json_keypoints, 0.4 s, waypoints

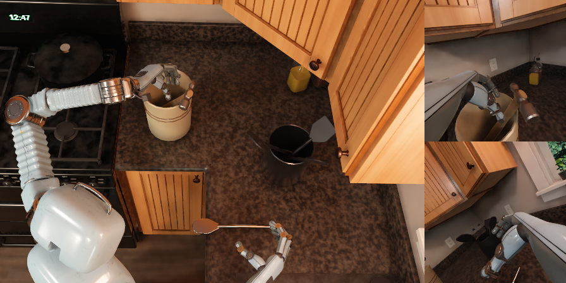R 440 -263 249, 29 91 -29, 96 -27 11, 91, tips 16 34 128, 25 141 127, 6 141 127, -11 142 122, -27 143 107. L 604 266 265, 25 -41 -88, -91 -42 -6, 45, tips 16 -58 127, 25 -120 127, 6 -120 128, -11 -120 122, -28 -124 106. Camera 38 -426 1413, 39 34 -86, 70 -71 4
{"right": {"points": [405.1, -372.4, 284.6, 387.1, -248.2, 243.3, 493.0, -278.2, 255.2], "thumb": [16.2, 34.0, 127.8], "index": [24.8, 141.1, 127.4], "middle": [6.5, 141.2, 127.3], "ring": [-11.3, 141.8, 122.5], "little": [-27.4, 143.1, 106.9]}, "left": {"points": [574.2, 315.2, 370.6, 575.0, 252.3, 263.4, 633.7, 279.6, 267.5], "thumb": [16.5, -58.4, 127.4], "index": [24.7, -119.7, 127.2], "middle": [6.1, -119.9, 127.6], "ring": [-11.2, -120.3, 122.2], "little": [-27.5, -123.5, 106.2]}}

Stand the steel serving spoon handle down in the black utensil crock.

{"right": {"points": [388.5, -365.3, 265.9, 390.6, -251.1, 208.9, 470.7, -272.8, 234.8], "thumb": [16.0, 45.8, 127.8], "index": [24.8, 127.2, 127.4], "middle": [6.5, 127.5, 127.2], "ring": [-11.3, 127.9, 122.4], "little": [-27.2, 130.5, 106.4]}, "left": {"points": [526.0, 328.8, 414.0, 522.0, 268.6, 305.3, 579.9, 297.8, 306.3], "thumb": [16.6, -57.8, 127.6], "index": [24.7, -119.9, 127.3], "ring": [-11.1, -119.8, 122.4], "little": [-27.5, -123.7, 106.2]}}
